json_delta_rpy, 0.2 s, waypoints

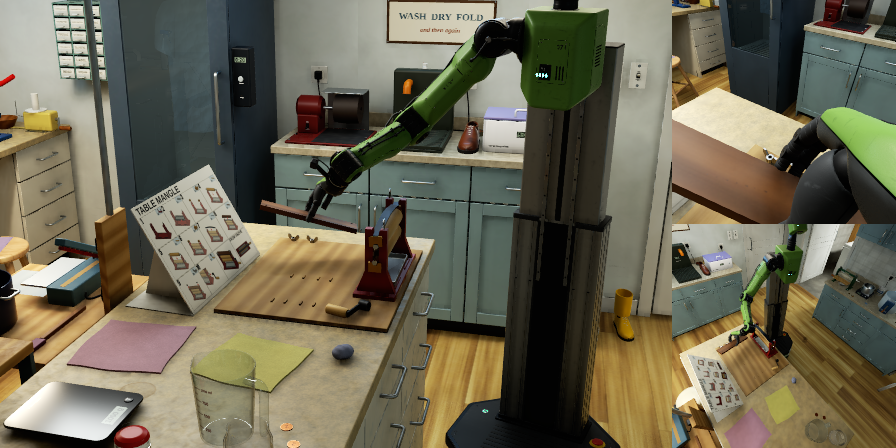R 346 -592 142, 26 -40 -88, -87 -50 -3, 51, tips 15 12 124, 24 77 126, 7 78 125, -10 42 56. Base. Camera 2181 571 889, -81 -48 -34, -50 86 -1

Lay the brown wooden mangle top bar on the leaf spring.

{"arm": {"position": {"x": 25.9, "y": 15.1, "z": 40.0}, "rotation": {"roll": -2.9, "pitch": -4.9, "yaw": 7.8}, "grip": 0.38, "thumb": {"thumb_x": 1.4, "thumb_y": 23.0, "thumb_z": -3.7}, "index": {"index_x": -1.0, "index_y": -10.6, "index_z": -1.5}, "middle": {"middle_x": -0.4, "middle_y": -9.7, "middle_z": -2.5}, "ring": {"ring_x": 0.0, "ring_y": -0.4, "ring_z": 0.2}}}
